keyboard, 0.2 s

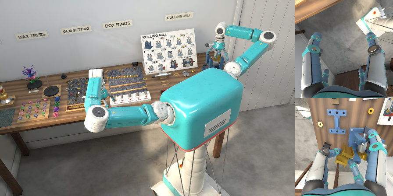R 439 1054 1578, -1 100 -1, 53 1 85, 23, tips 0 -17 122, 76 0 122, 0 19 123, -75 0 122. L -304 1025 1088, -1 100 0, 82 0 58, 126, tips 0 73 123, 73 0 123, 0 -73 123, -73 0 123. Base. Camera 1252, -3 67 74, 100 5 0

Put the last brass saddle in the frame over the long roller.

R> a14 r22 w20 e20 x15
